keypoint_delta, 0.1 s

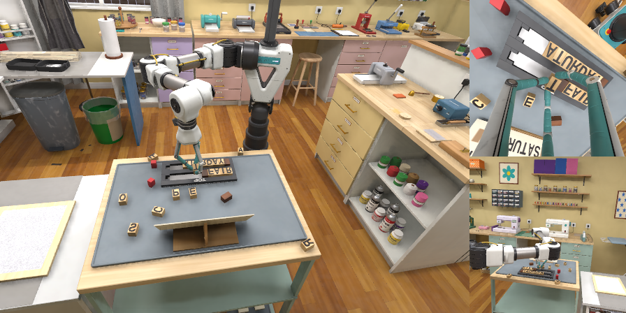R -122 660 731, 2 100 8, 98 -4 20, 24, tips 0 -4 199, 22 12 200, -23 12 199. Base. Camera 721, 4 63 78, 100 -6 0

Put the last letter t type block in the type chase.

R503516500512498509484500500t500501500i490497498m509498498
